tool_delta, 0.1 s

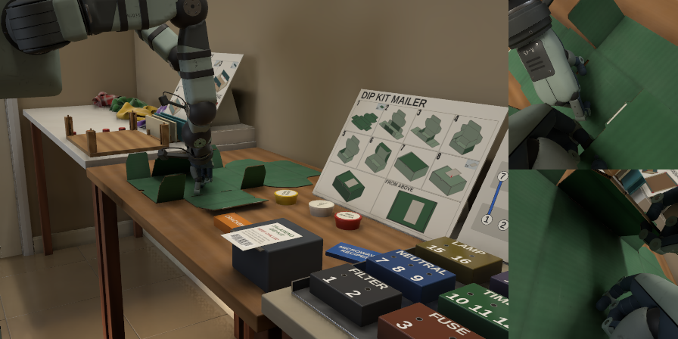R -143 397 1315, 0 100 2, 5 -2 100, 28, tips 14 12 90, 13 68 91, 6 37 62, -9 34 55. L -174 320 1412, -30 85 43, -47 -52 71, 0, tips 14 -27 88, 16 -41 92, 6 -38 53, -9 -37 47. Base. Camera 1198, 0 25 97, 100 0 0

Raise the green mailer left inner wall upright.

R501500504501500500503t499496501i500499500m500500499r500500500 L496551499522499500500t501489496i505519481m500500500r500500500 B500500500
